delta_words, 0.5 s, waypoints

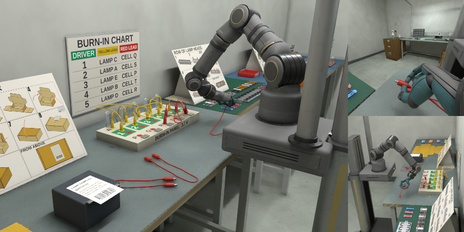R 242 423 1412, 31 71 64, 90 -2 -43, 1, tips 15 31 90, 15 51 91, 5 38 53. Base. Camera 499, 1 32 95, 100 -2 0

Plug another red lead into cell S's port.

R left 19 up 83 near 8 tipaway 19 cw 4 tipleft 6 close 1t501510494i502490495m500500501 B500500500
